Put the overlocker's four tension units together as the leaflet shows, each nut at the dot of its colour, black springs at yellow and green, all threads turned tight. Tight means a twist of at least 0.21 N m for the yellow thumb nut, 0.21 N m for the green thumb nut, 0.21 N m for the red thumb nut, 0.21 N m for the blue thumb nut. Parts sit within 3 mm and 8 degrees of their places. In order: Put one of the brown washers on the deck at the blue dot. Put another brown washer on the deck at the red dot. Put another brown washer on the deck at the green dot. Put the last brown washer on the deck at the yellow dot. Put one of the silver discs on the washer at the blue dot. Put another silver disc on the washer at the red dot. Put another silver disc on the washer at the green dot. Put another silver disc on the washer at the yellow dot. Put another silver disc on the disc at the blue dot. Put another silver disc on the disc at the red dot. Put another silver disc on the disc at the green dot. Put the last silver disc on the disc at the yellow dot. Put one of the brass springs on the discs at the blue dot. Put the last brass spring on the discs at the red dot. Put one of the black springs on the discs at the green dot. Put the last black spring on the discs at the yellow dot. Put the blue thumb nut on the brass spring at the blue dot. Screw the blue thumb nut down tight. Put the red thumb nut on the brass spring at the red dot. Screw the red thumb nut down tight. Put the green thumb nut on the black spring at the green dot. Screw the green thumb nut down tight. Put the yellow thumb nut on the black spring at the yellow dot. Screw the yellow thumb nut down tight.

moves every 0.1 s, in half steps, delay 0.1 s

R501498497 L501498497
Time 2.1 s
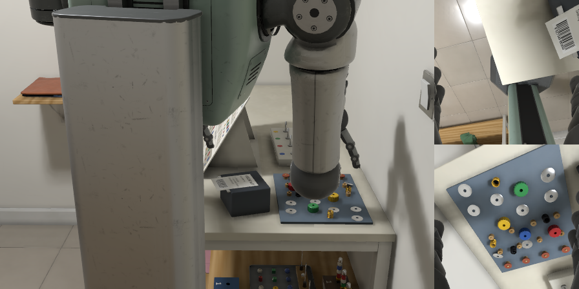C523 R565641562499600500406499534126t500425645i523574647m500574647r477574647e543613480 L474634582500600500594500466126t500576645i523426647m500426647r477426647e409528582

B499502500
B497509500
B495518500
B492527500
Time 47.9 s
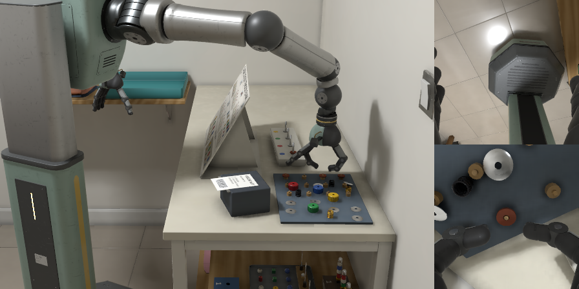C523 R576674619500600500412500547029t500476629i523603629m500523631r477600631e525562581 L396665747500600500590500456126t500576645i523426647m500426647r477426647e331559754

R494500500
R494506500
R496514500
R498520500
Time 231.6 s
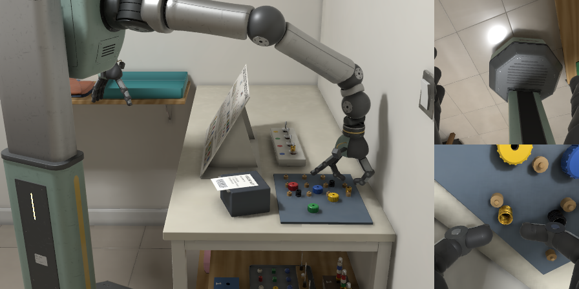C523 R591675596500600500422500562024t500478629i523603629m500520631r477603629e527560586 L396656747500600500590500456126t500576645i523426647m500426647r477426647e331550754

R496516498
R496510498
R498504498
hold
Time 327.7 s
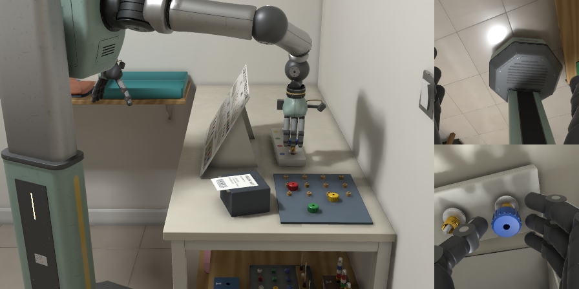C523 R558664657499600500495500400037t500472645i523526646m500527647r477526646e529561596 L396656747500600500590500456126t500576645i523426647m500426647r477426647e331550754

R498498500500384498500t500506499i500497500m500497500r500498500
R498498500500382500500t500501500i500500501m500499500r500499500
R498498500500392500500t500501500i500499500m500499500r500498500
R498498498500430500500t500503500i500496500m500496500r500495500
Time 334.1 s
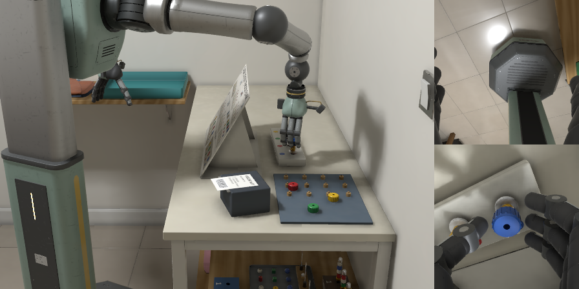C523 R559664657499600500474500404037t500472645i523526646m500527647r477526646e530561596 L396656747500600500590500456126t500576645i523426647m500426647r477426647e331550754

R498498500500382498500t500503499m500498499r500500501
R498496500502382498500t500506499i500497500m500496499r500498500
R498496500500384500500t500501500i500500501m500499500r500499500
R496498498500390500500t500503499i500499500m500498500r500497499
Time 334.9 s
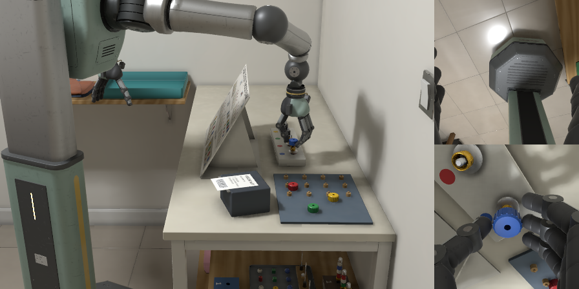C523 R558664657500600500586500449029t500476645i523523647m500523646r477523646e530561597 L396656747500600500590500456126t500576645i523426647m500426647r477426647e331550754

Rt500502499i500499500m500499500r500500499
Rt500504498i500499499m500498499r500500499
R498498500500508500500t500507497i500498499m500496498r500498499
R498500500500548500500t500508497m500495498e502494508
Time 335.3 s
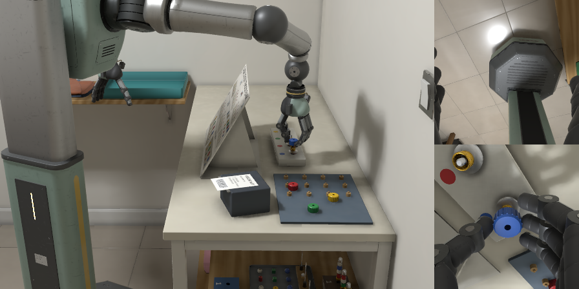C523 R558664657500600500586500449027t500478645i523520647m500522647r477520646e530561597 L396656747500600500590500456126t500576645i523426647m500426647r477426647e331550754

R496498500500592500500i500497500m500494499r500497500
R498498500500614500500m500494499
R498498498500618500500m500492498
R498498498500618500500r500499500
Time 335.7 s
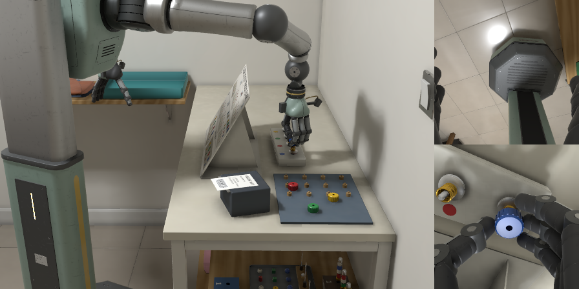C523 R558664658499600500545500411025t500480644i523517646m500523647r477517646e530561597 L396656747500600500590500456126t500576645i523426647m500426647r477426647e331550754

R498498498500620500500m500491498r500499500
R496498498500618500500i500499499
R496498498500616500500
R496498498500618500500
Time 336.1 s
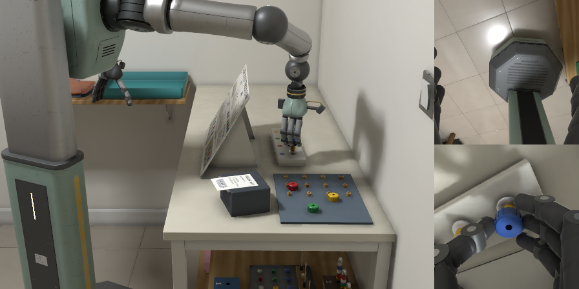C523 R559665658500600500450500413024t500480644i523516646m500522647r477516646e530561597 L396656747500600500590500456126t500576645i523426647m500426647r477426647e331550754

R496498500500618500500
R496498500500616500500
R496496500500618500500
R496498500500616500500
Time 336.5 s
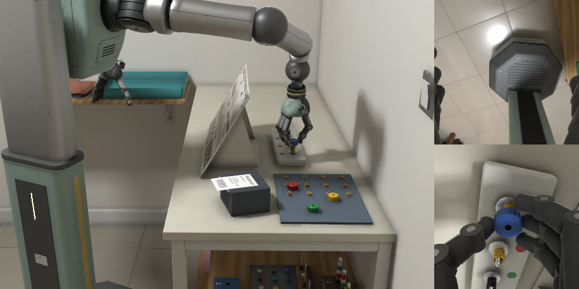C523 R559665657500600500404500473024t500480644i523515645m500522647r477516646e529562596 L396656747500600500590500456126t500576645i523426647m500426647r477426647e331550754

R496498500500618500500
R496496500500618500500
R496496500500618500500
R496498500500618500500e502496506
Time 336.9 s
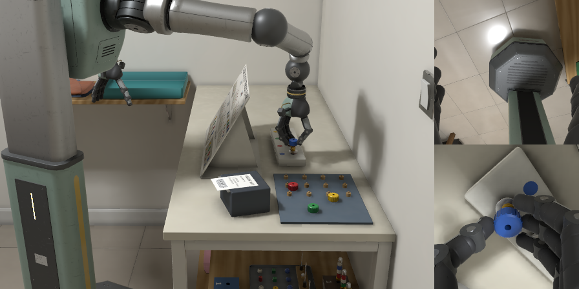C523 R559665657499600500424500565025t500479644i523515645m500522647r477516646e529563596 L396656747500600500590500456126t500576645i523426647m500426647r477426647e331550754

R496496502500618498500
R496496502500616498500
R496498502500618500500t500508498m500493498
R498496502502620500500
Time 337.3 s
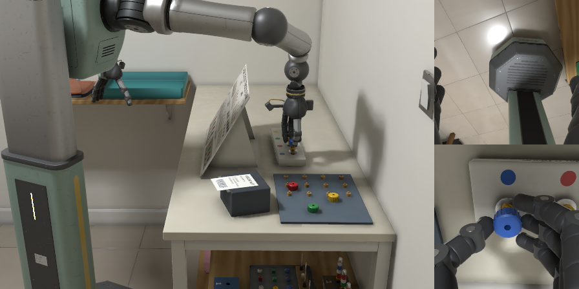C523 R558665657500600500502500600025t500479644i523515645m500521647r477516646e529562596 L396656747500600500590500456126t500576645i523426647m500426647r477426647e331550754

R498496502502618500500
R498496502500616500500
R498498502500616500500
R498498502500618498500
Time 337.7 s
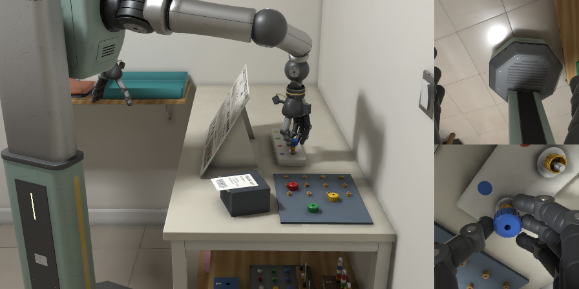C523 R558665657499600500578501563025t500479645i523515645m500521647r477516646e529563596 L396656747500600500590500456126t500576645i523426647m500426647r477426647e331550754

R498496500500616498500
R498496500500592500500
R498496500500562500500t500505498m500494498
R498498500500532500500t500502500m500498500
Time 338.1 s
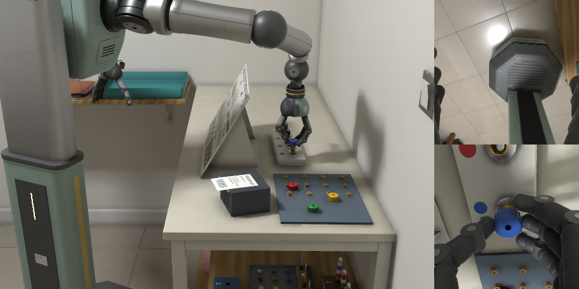C523 R558665657499600500600501493025t500480645i523515645m500522647r477516646e529564596 L396656747500600500590500456126t500576645i523426647m500426647r477426647e331550754

R498496500500504498500t500499500m500499500
R500496500500476498500i500501500m500501500r500501500
R500498500500452500500t500499500i500502500r500502500
R500498498500422500500t500499500m500501500
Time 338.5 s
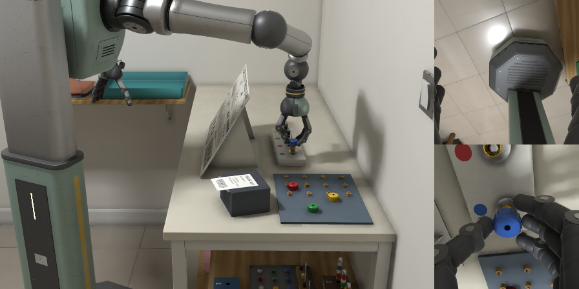C523 R558664658500600500600500497028t500478645i523516645m500523647r477516646e529564596 L396656747500600500590500456126t500576645i523426647m500426647r477426647e331550754

R500498496500396500500t500497500i500504500m500503500r500504500
R498498496500384500500t500494500i500507501m500505500r500507501e502494506
R498498498500386500500t500494499i500508501m500503500r500507501
R498496500500382500500t500496499r500506500
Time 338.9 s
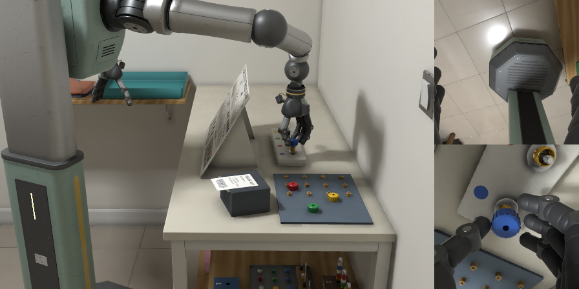C523 R559665658500600500574500567035t500474645i523521645m500526647r477521646e529564596 L396656747500600500590500456126t500576645i523426647m500426647r477426647e331550754

R496498498500384500500t500499500i500504501
R496498500500382500500r500502500
R496498498500382500500
R496498498500384500500i500501500
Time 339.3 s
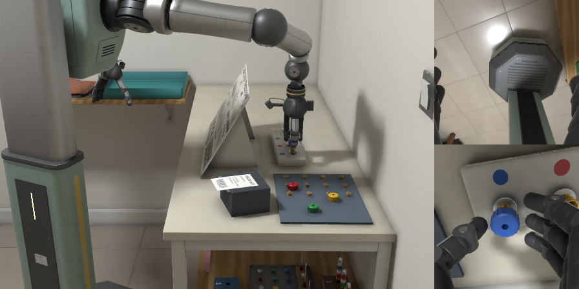C523 R558665658500600500497500600038t500471645i523525647m500527647r477526646e529563596 L396656747500600500590500456126t500576645i523426647m500426647r477426647e331550754

R496498498500382500500
R496498500500384500500
R498498500500384500500
R498498498500382500500
